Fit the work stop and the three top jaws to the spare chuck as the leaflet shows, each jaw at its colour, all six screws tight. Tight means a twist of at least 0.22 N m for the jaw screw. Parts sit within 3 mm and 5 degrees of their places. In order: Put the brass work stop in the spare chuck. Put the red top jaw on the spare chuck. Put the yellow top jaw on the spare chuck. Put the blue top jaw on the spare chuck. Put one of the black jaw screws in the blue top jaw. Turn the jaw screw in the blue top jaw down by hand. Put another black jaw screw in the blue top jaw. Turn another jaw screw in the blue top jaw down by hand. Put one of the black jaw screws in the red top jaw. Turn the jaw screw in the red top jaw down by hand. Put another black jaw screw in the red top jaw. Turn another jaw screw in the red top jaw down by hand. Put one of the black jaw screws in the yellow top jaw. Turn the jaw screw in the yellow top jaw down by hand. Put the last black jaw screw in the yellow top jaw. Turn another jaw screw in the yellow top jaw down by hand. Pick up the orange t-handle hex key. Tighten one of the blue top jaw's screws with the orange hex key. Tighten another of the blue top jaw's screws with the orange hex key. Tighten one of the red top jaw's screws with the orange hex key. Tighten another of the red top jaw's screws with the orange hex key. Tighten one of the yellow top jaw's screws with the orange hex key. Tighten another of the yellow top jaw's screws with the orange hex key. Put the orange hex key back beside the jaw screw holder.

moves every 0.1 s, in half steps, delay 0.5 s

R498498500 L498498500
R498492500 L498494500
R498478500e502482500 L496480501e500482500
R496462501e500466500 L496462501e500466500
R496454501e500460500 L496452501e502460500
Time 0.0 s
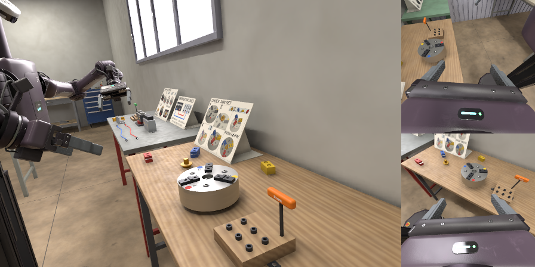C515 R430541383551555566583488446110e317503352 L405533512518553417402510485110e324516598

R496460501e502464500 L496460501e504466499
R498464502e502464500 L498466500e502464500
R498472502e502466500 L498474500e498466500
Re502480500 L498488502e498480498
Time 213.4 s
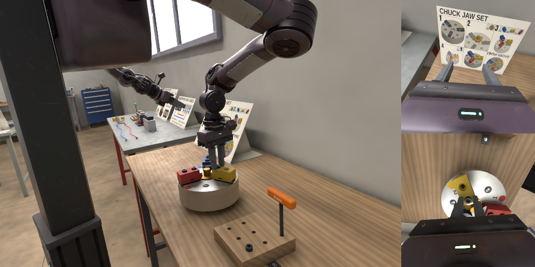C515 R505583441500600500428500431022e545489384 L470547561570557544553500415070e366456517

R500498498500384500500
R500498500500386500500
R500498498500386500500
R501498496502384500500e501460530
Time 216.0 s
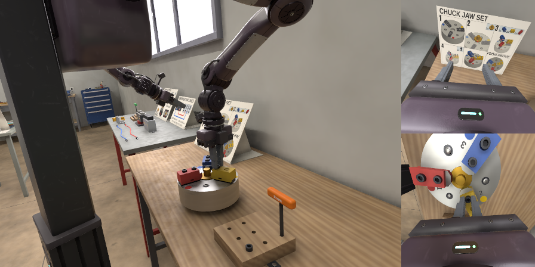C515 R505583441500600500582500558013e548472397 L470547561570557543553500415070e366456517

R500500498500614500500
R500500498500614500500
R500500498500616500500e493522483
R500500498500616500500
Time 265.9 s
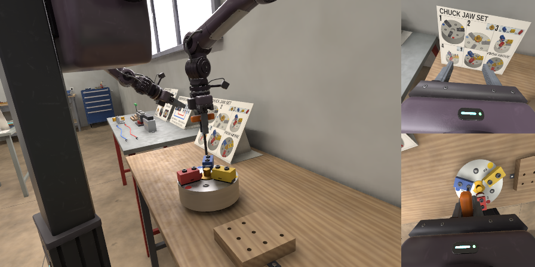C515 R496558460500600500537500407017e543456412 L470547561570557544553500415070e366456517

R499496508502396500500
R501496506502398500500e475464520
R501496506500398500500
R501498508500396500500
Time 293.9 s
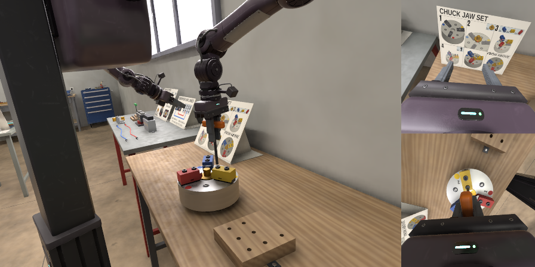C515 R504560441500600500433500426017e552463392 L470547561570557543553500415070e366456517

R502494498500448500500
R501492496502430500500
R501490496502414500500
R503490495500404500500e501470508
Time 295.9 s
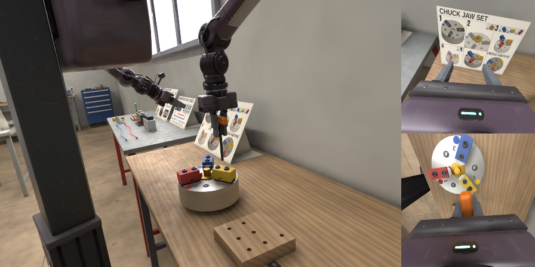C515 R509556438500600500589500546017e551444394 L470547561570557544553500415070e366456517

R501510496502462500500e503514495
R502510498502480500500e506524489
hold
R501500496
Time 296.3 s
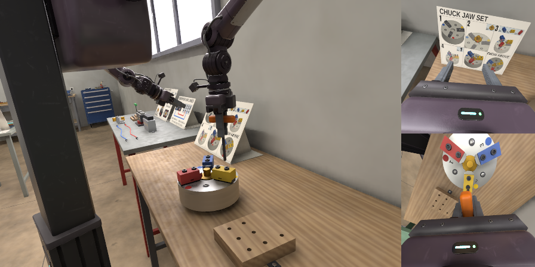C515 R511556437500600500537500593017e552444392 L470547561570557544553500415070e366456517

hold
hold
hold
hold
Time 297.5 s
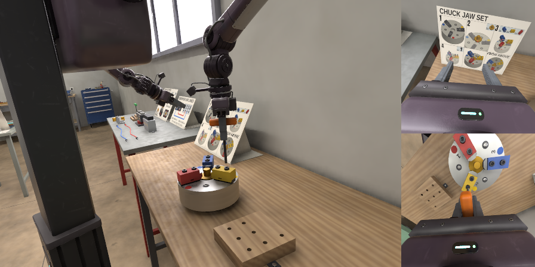C515 R511558436500600501512499599017e553447391 L470547561570557544553500415070e366456517

R499512496
R499508496
R499504496
hold
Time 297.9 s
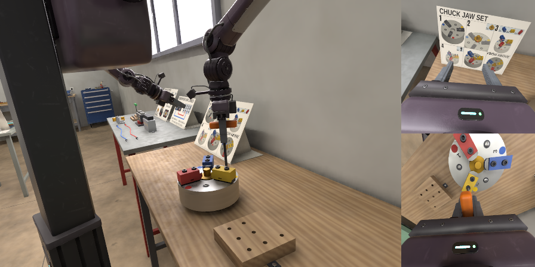C515 R511561436500600499511501599017e552448392 L470547561570557544553500415070e366456517

hold
R500500498500546500500
R499500496500594500500
R501500496500610500500
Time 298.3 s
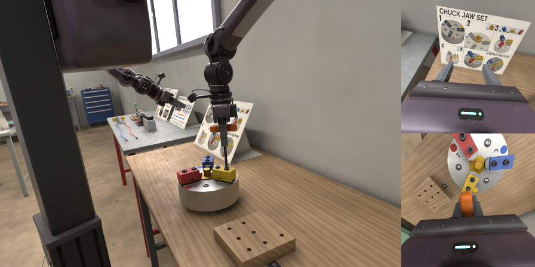C515 R511563436500600500511500599017e552450393 L470547561570557543553500415070e366456517

R501500496502610500500
R501500496500610500500
R501500496500612500500e502522488
R499500496500612500500
R499500496500610500500
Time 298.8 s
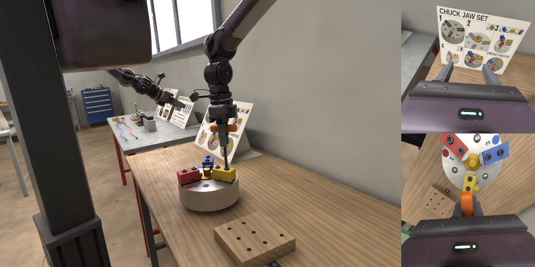C515 R511563436501600500544500590017e553452391 L470547561570557543553500415070e366456517

R499500496500610500500
R499500496500612500500e499520492
R499500496500612500500
R499500496500610500500
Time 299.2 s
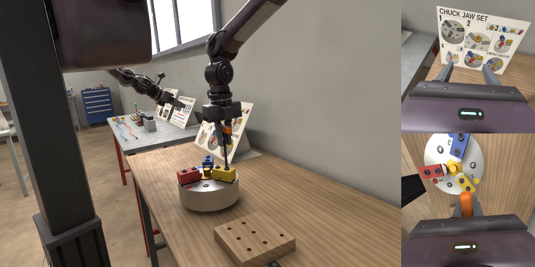C515 R512563436500600500596500527017e554458387 L470547561570557544553500415070e366456517

R499500496500610500500
R499500496500610500500e497518494
R499500496500610500500
R499500496500612500500e499500504
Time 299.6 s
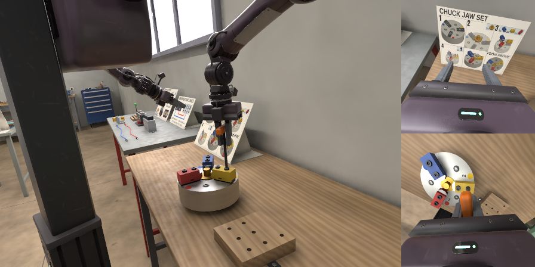C515 R512563436500600500584500446017e554463384 L470547561570557543553500415070e366456517

R499500496500612500500
R499500496500606500500e498506500
R499500496500586500500e498504502
R499500496500564500500e501490508
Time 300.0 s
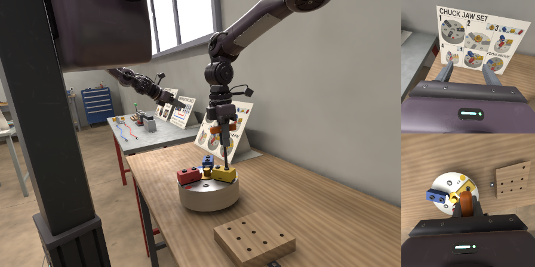C515 R512563436500600500516500401017e553468382 L470547561570557543553500415070e366456517

R499500496500536500500
hold
hold
R499500496500494500500
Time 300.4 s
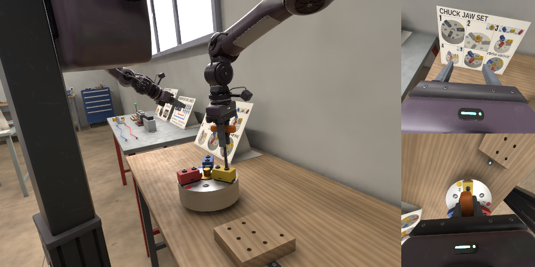C515 R511563436500600500438500421017e553469381 L470547561570557543553500415070e366456517

R499500496500486500500
R499498496500488500500
R500494498
R500484498
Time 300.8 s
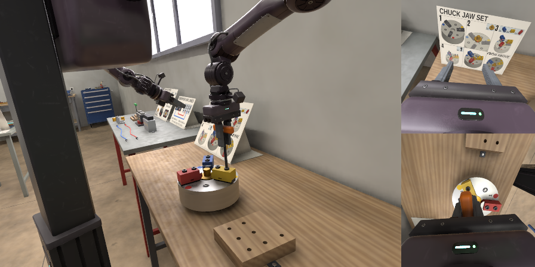C515 R511563436500600500419500442017e553468381 L470547561570557544553500415070e366456517

R499476496
R499484496
hold
hold
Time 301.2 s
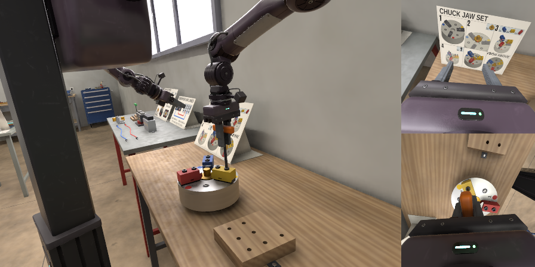C515 R511563436500600500423501437017e553468381 L470547561570557543553500415070e366456517

R508490485500502500500e505474495
R515482467500504500500e511458478
R527484441500506500500e513466441
R537492417500508500500
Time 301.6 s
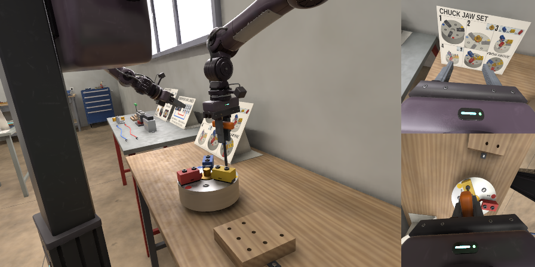C515 R511560436500600500423500436017e554466381 L470547561570557543553500415070e366456517

R543498406500510500500
R545500403500512500500
R545500405500512500500
R546504407500510500500
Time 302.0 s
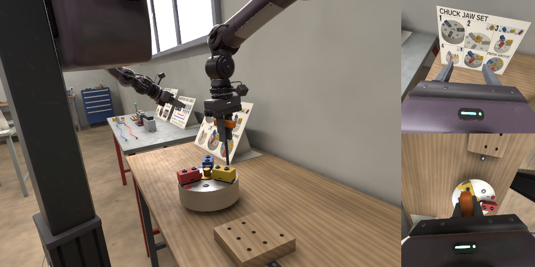C515 R513558433500600500422500438017e555461379 L470547561570557543553500415070e367456517

R545510405500510500500
R543520406500512500500
R541536414500512498500
R534554423500510498500
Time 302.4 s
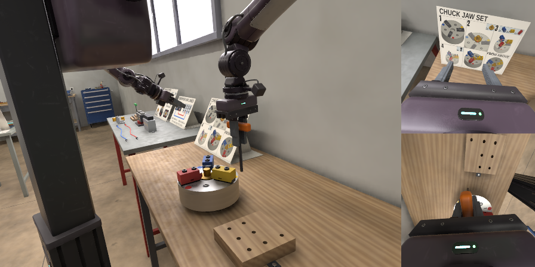C515 R522558414500600500417500444017e554458355 L470547561570557544553500415070e366456517

R525572443500510500500
R518580465500510500500
R510570484
R501548496
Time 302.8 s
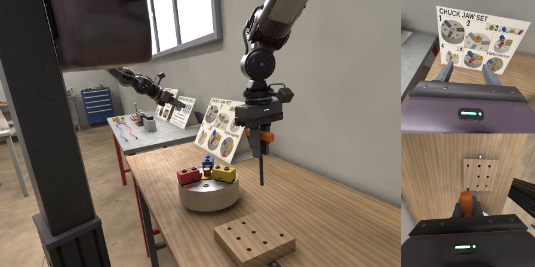C515 R531559396500600500414500450017e544456329 L470547561570557544553500415070e366456517

R498524498
hold
hold
hold
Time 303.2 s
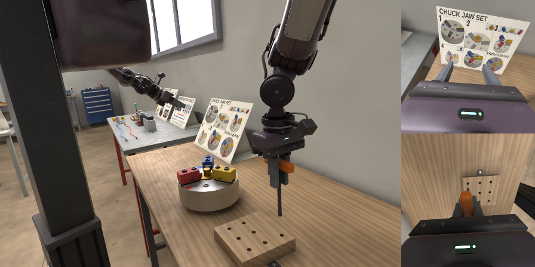C515 R538575381500600500409500458017e540458323 L470547560570557544553500415070e367456517

hold
hold
hold
R498498502
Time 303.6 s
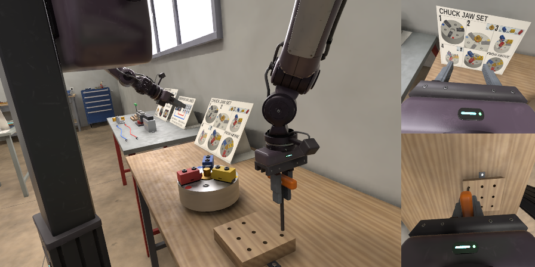C515 R538582381500600500409500458017e542460326 L470547561570557544553500415070e367456517

hold
hold
hold
R497508496500502500500
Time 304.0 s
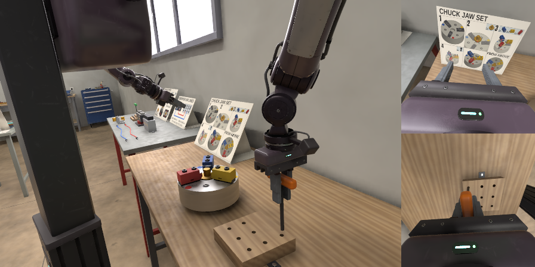C515 R538582381500600500409500458017e542460326 L470547561570557544553500415070e367456517

R497518496
R497520496
R497516496
R498512498
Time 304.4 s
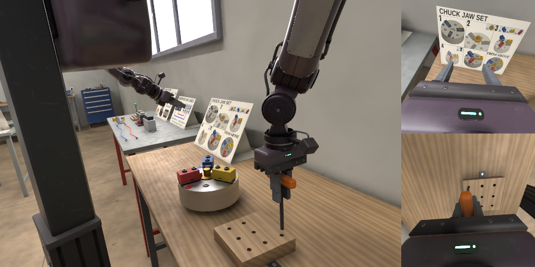C515 R538582381500600500409500458017e542460326 L470547561570557544553500415070e367456517

R498508498
R500504498
hold
hold
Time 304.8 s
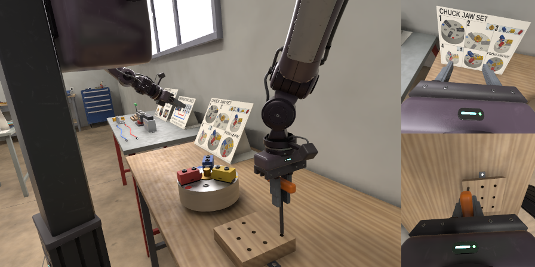C515 R538585381500600500409500459017e543461328 L470547561570557544553500415070e367456517

hold
hold
R497498496
hold
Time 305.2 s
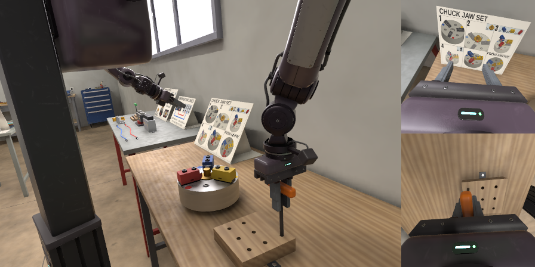C515 R538587381500600500409500459017e544462329 L470547561570557544553500415070e367456517

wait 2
R498514498
R498528498
R498530498
R500526498500500500525
R500514498
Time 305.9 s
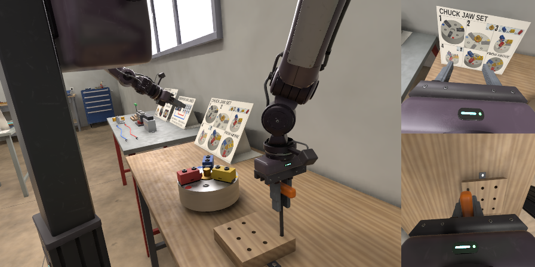C515 R538587381500600500409500459017e543462329 L470547561570557544553500415070e367456517

hold
R498500498
hold
hold
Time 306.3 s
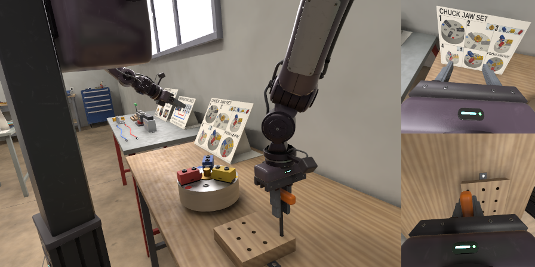C515 R538592381500600500409500459017e545465332 L470547561570557544553500415070e367456517

hold
hold
hold
hold
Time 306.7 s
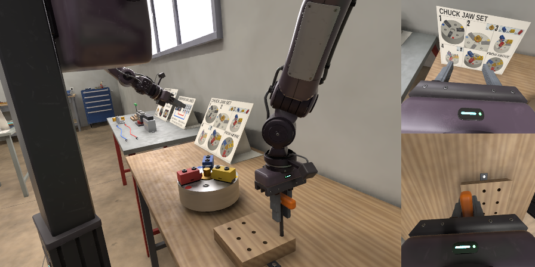C515 R538594380500600500409500459026e545466333 L470547561570557544553500415070e367456517

hold
hold
hold
hold
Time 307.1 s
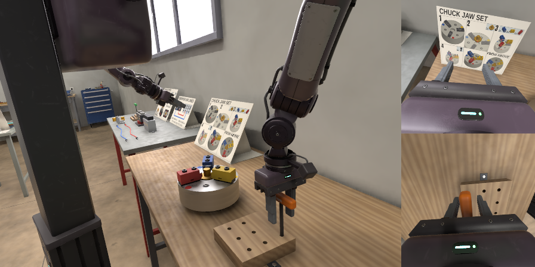C515 R538594381500600500409500459042e545466333 L470547561570557544553500415070e367456517

R500478498
R500454498
R498426498
R498406498498498498540
R502398500489484494540
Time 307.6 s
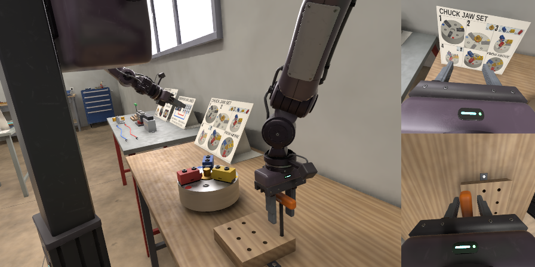C515 R538594381500600500409500459042e545466333 L470547561570557544553500415070e367456517

R507398503480466489540
R516400514471452483540
R529406526468446475531e553496578 L500500500
R537426542473448472500e560484608
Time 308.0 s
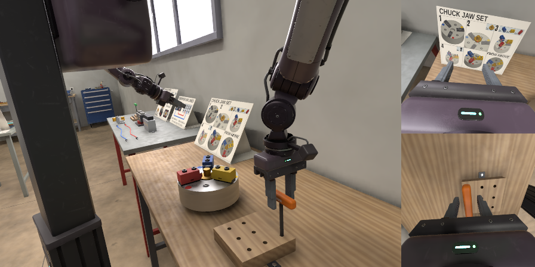C515 R538585381500600500409500459042e542461327 L470547561570557544553500415070e367456517

R539448552477452473500e560460632
R544458556479452473500e549440650 Le500506498
R554464568480450467500e531440663
R560474583484446462500e512456658
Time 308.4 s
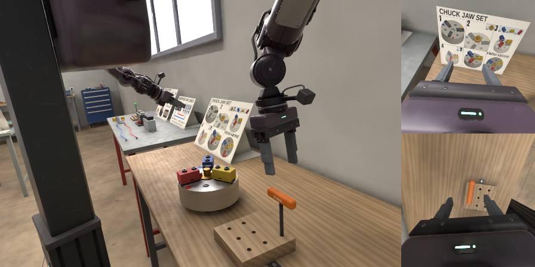C515 R540560382513598486424500435081e542458326 L470547560570557544553500415070e367456517

R560484592487442460500e497480640
R560490594491442459500e488498613
R558492592495444460500
R550494583500450464500
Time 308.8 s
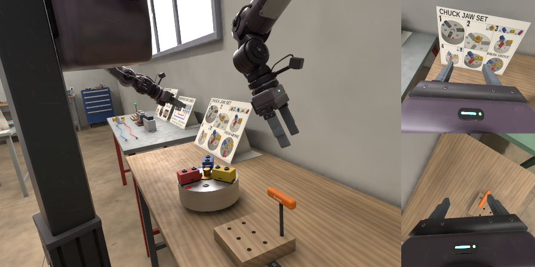C515 R550549394539590480453501412090e554449352 L470547561570557544553500415070e367456517

R537494563504460473500
R523496539503474483500e502506498
R511498516503488491500
hold
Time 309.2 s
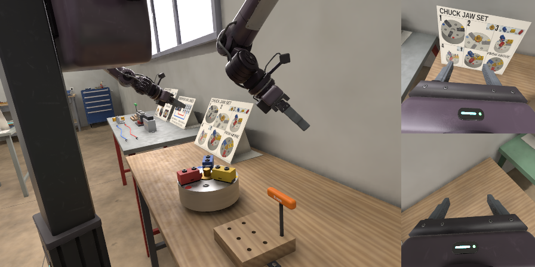C515 R564546415570571496494500400090e555444382 L470547561570557543553500415070e366456517

hold
hold
hold
hold
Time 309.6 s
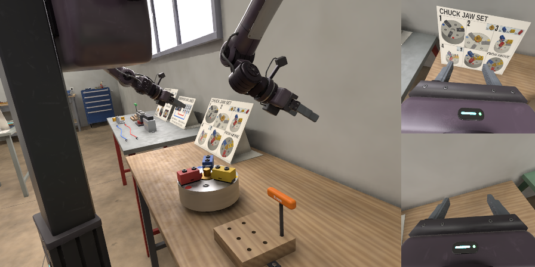C515 R571544428580558516520499402090e553445388 L470547561570557544553500415070e366456517

R497500494
hold
hold
hold
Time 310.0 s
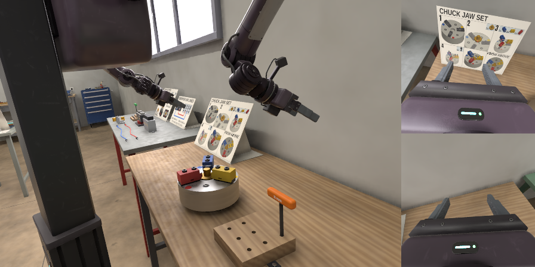C515 R571545428580557516520500402090e554446388 L470547561570557543553500415070e366456517

hold
hold
hold
hold
hold
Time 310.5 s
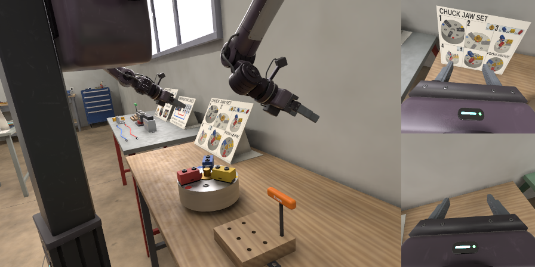C515 R571545428580557516520500402090e554446388 L470547561570557544553500415070e366456517

hold
hold
hold
hold
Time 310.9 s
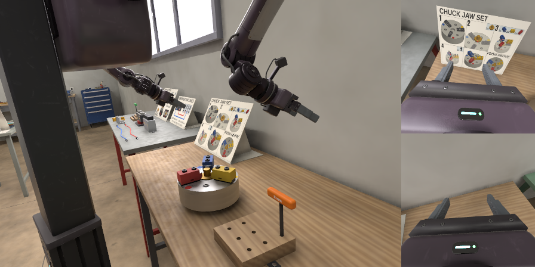C515 R571545428580557516520500402090e554446388 L470547561570557543553500415070e366456517

hold
hold
hold
hold
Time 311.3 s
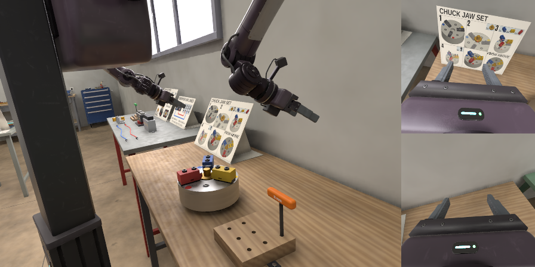C515 R571545428580557516520500402090e554446388 L470547561570557544553500415070e366456517

done
